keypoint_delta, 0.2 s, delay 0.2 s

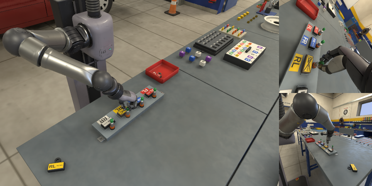R -21 599 558, 0 100 0, 95 0 31, 8, tips 13 26 105, 20 47 106, 5 47 105, -9 34 55. Base. Camera 1524, 3 68 74, 100 -4 0

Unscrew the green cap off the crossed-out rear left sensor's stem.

R500501500519499490481499509t500510498i499498499m500495499r500500498 B500500500
